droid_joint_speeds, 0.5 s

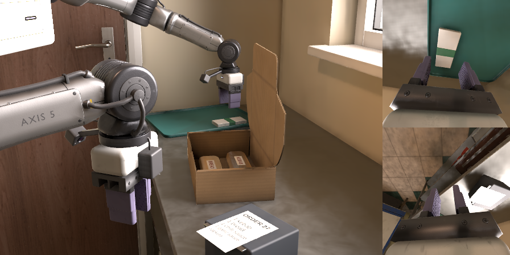R joints 44 51 -57 112 63 -95 58, 454 -272 163, 0 0 -100, 12 99 0, 30. L joints 31 75 -54 73 83 -65 34, 409 646 81, 0 0 -100, -62 78 0, 61. Torso joints 393. Base. Camera 704 -791 466, -27 91 -31, 96 28 -2

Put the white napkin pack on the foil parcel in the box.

[0.00, 0.00, 0.00, 0.00, 0.00, 0.00, 0.00, 0.68, -0.05, -0.22, -0.01, -0.31, -0.04, 0.12, -0.14, 0.35, 0.000, 0.000, 0.000, 0.000]
